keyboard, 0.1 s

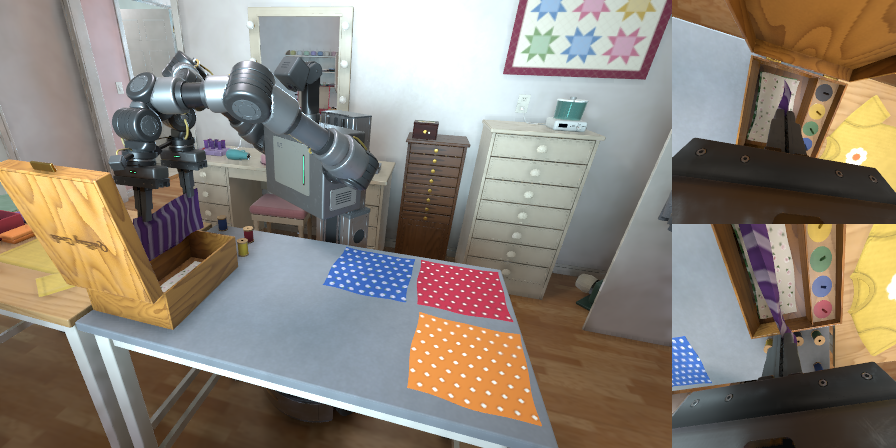R -407 332 894, -1 100 -2, -97 0 22, 2. L -444 333 725, -4 98 -17, -97 0 22, 2. Base. Camera 590, 1 42 91, 100 -3 0

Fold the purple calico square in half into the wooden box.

R> r1 s1 x2 L> x2
